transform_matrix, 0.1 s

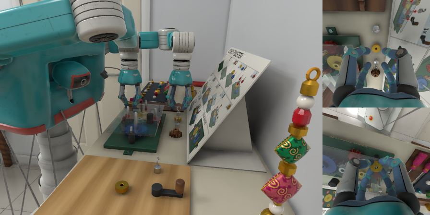R 297 67 63, 0 0 -100, 35 94 0, 19, tips 0 -16 122, 17 0 122, 0 16 122, -16 0 122. L 469 109 67, 0 0 -100, 59 81 0, 40, tips 0 26 123, 27 0 124, 0 -27 124, -27 0 124. Base. Camera 595 -604 314, -24 91 -34, 96 27 3
right matrix: -0.936 0.351 -0.001 0.297 0.351 0.936 -0.003 0.067 0.000 -0.003 -1.000 0.063; gripper: 0.019; thumb: 0.000 -0.016 0.122; index: 0.017 0.000 0.122; middle: 0.000 0.016 0.122; ring: -0.016 0.000 0.122
left matrix: -0.809 0.587 -0.001 0.469 0.587 0.809 0.003 0.109 0.002 0.002 -1.000 0.067; gripper: 0.040; thumb: 0.000 0.026 0.123; index: 0.027 0.000 0.124; middle: 0.000 -0.027 0.124; ring: -0.027 0.000 0.124
base: 0.000 0.000 0.000

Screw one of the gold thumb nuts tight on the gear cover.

right matrix: -0.635 0.772 -0.003 0.295 0.772 0.635 -0.002 0.069 0.000 -0.003 -1.000 0.065; gripper: 0.004; thumb: 0.000 0.007 0.107; index: -0.016 0.000 0.098; middle: 0.000 -0.015 0.098; ring: 0.016 0.000 0.098
left matrix: -0.809 0.587 0.000 0.469 0.587 0.809 0.003 0.109 0.002 0.002 -1.000 0.068; gripper: 0.039; thumb: 0.000 0.027 0.124; index: 0.026 0.000 0.123; middle: 0.000 -0.026 0.123
